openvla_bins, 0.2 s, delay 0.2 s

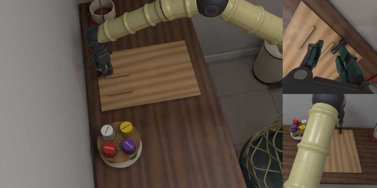R -173 -121 1498, 5 49 87, -56 -71 44, 46. Base. Camera 1341, -5 -50 -87

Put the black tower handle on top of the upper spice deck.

120 127 143 129 141 153 105 128 128 128
